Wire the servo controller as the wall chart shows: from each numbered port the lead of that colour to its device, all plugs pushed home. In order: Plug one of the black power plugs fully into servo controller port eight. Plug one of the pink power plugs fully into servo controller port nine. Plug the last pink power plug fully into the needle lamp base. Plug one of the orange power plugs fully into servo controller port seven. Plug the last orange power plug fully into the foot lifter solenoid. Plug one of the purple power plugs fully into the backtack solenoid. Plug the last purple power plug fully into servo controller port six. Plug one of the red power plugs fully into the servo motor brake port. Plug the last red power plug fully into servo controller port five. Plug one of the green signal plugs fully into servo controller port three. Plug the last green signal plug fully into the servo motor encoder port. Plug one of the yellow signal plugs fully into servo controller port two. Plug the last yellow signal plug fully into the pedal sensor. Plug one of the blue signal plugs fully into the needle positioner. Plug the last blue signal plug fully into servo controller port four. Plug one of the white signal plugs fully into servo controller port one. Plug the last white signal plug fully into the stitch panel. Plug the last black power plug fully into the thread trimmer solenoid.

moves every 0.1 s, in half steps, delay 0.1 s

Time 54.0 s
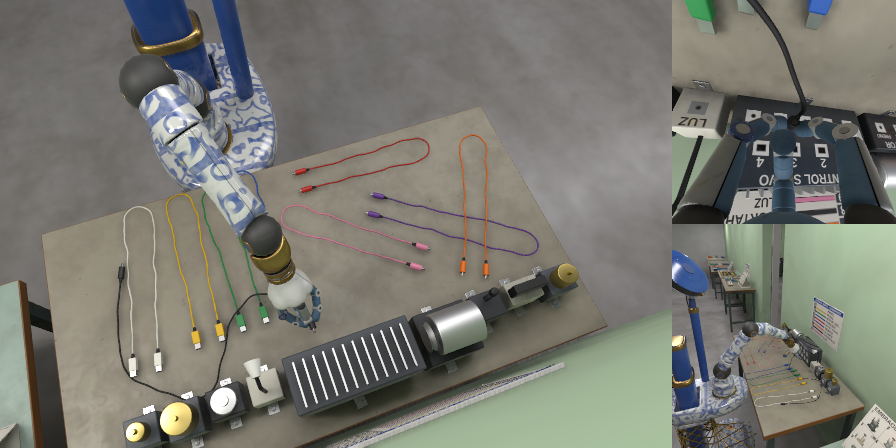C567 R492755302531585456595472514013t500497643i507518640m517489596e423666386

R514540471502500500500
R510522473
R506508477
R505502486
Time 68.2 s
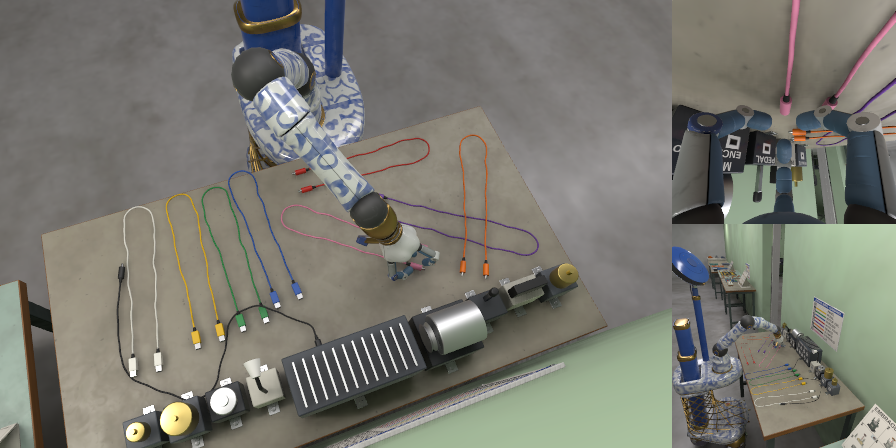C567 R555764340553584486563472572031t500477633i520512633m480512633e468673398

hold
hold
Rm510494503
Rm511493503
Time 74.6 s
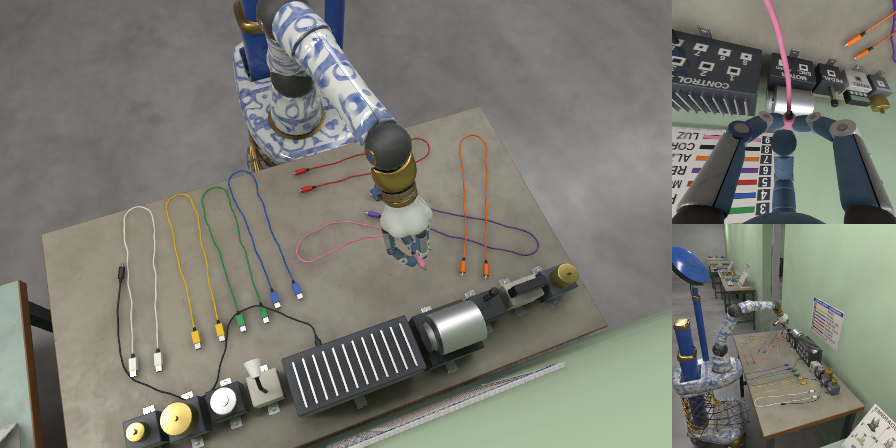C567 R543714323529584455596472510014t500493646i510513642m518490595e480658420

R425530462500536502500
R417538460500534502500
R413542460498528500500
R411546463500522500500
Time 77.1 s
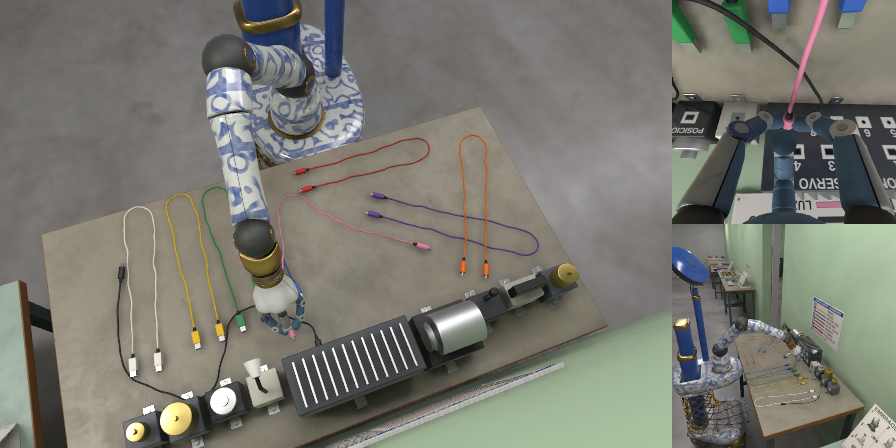C567 R482755297521585451596472493014t500493646i510513642m518490595e455672403

R510520471
R508508477
R505502486
R503500490
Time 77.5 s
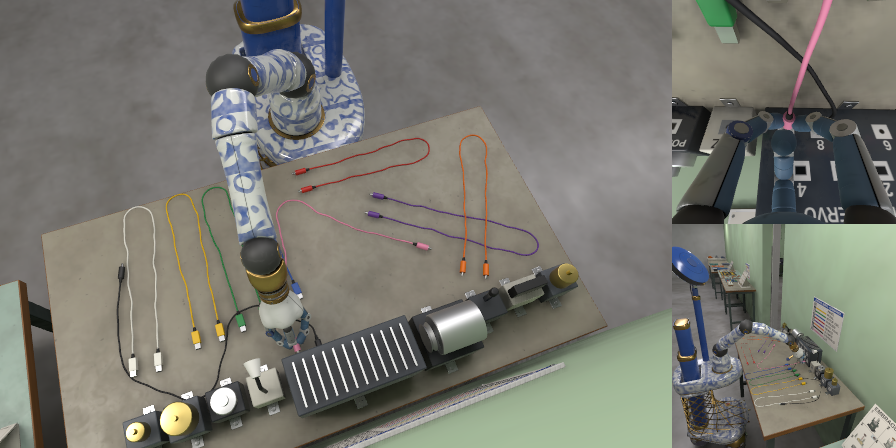C567 R484761291521584450596472493014t500493646i510513642m518490595e456677397

hold
hold
hold
hold
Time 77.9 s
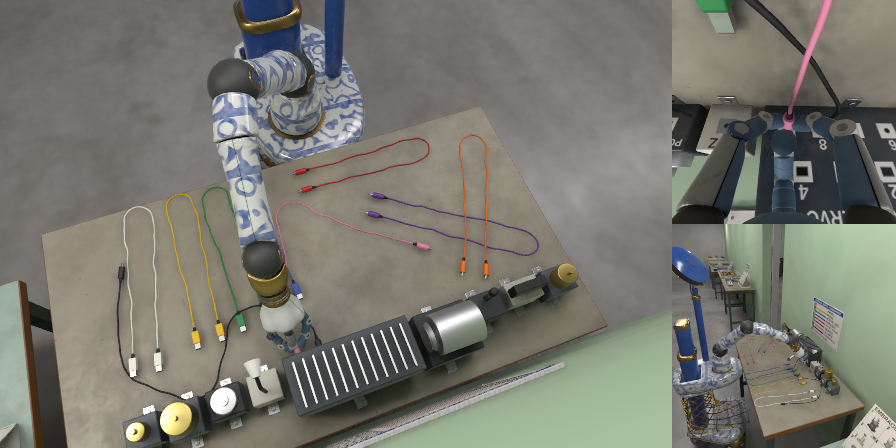C567 R485761290520584450596472493014t500493646i510513642m518490595e457678396

hold
R500496500
hold
R500496496
R502498494
R504500494
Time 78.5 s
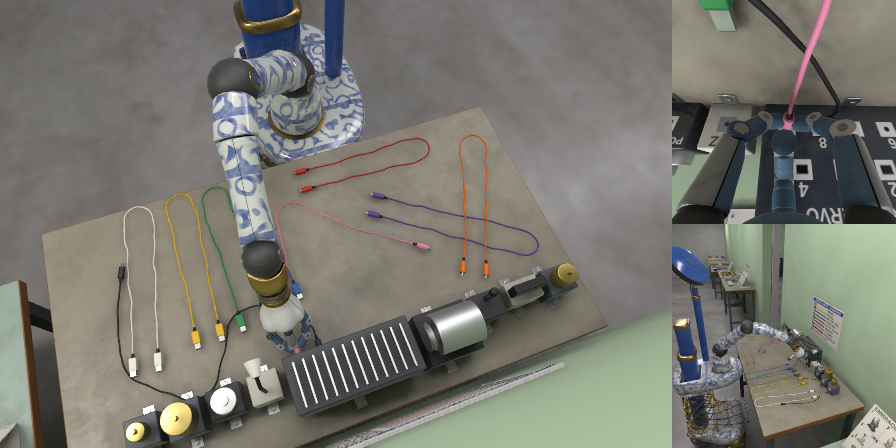C567 R485760290520584450596472493014t500493646i510513642m518490595e457678396

R504500494
R507498489
R511498487
R509498489
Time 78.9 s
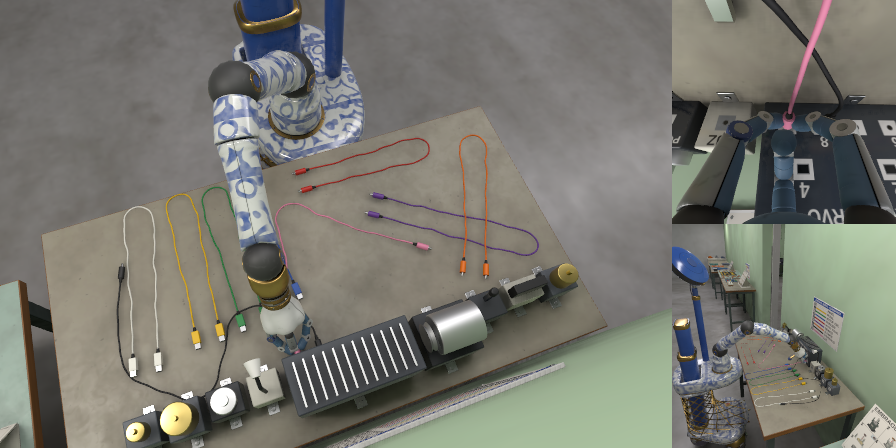C567 R485760289520584450596472493014t500492646i511512642m518490595e457679395

hold
R506502494
hold
hold
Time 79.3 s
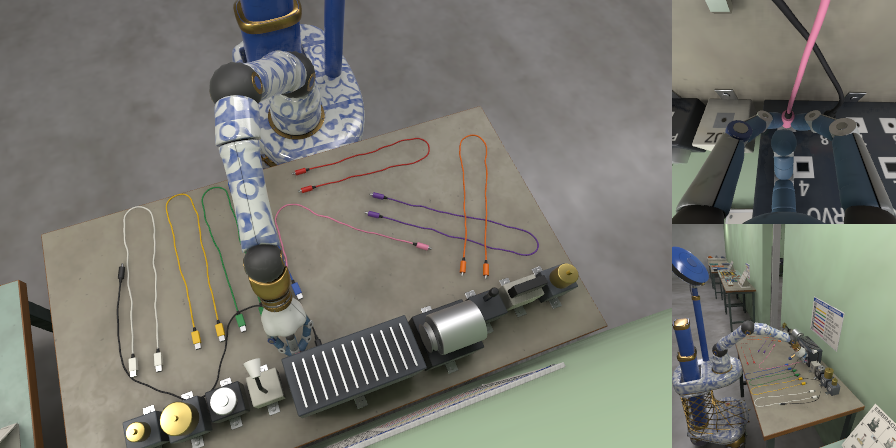C567 R486760288520584450596473493014t500491646i512511642m518490595e458679394

Rt500483502i515508500
Rt500480501i517506501
Rt500481500i519507502
Rt500498497i510503503
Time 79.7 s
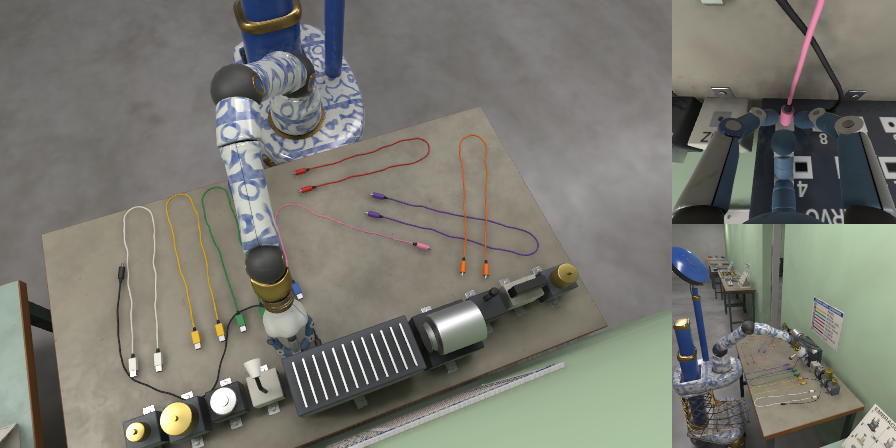C567 R487760287521584450596472493028t500479647i520514642m518490595e458679394

Rt500512495i500500503
Rt500514496i497498503
Rt500510497i496498502
Rt500505499i497498501
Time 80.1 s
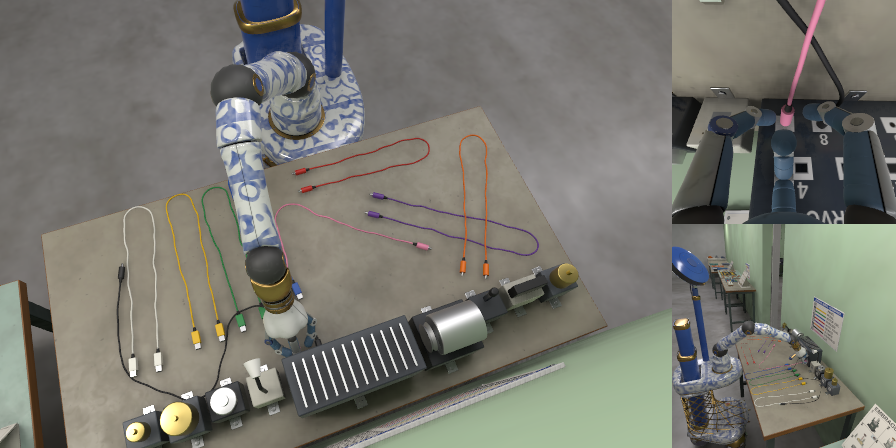C567 R487760287521584450596472493030t500483643i528516646m518490595e458679394

hold
hold
R497502510500502500500
R494504521500504498500
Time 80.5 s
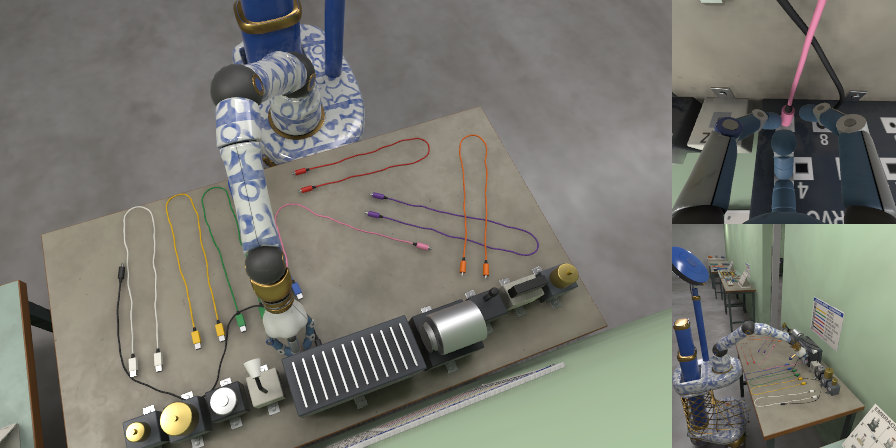C567 R487760287520584450596472493025t500488642i525514647m518490595e458679394

R492504525500504498500
R494504521500504500500
R497502512
hold
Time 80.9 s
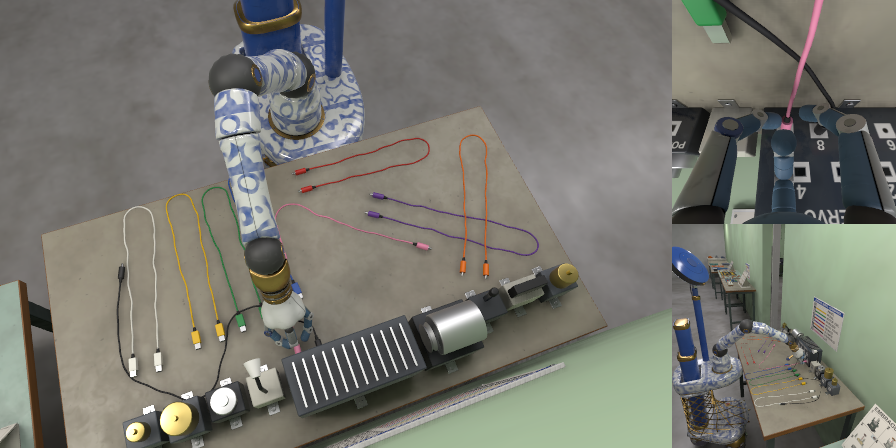C567 R485761292519584449595472490025t500488642i524514646m518490595e458676397

hold
hold
Rt500507500i487493501
Ri483490497
Ri482489495
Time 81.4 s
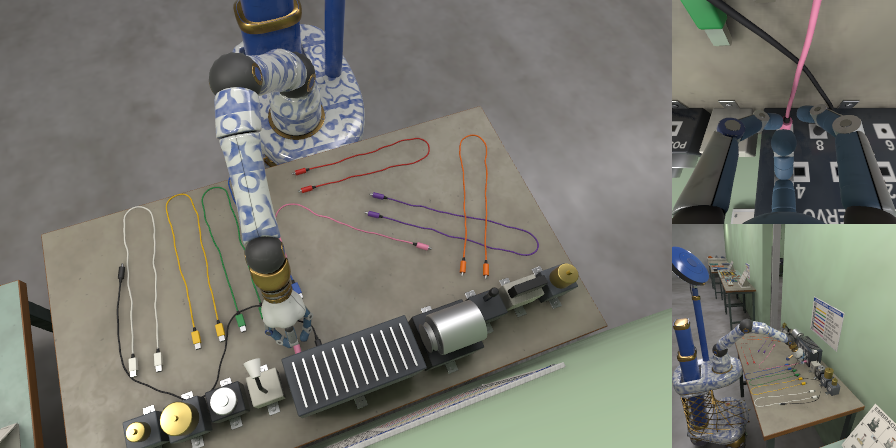C567 R485761292519584449595472490018t500492642i519511648m518490595e458676398

Rt500505498i483490492
R500500500t500510492i480488488
Rt500510492i479487486
Ri479486484
